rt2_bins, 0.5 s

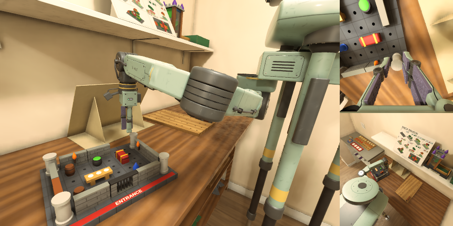R 651 200 115, 1 1 -100, 79 -61 0, 28. Base. Camera 254 662 355, 41 -87 -28, -90 -44 6

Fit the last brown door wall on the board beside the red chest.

0 94 37 128 127 128 81 196 128 128 128
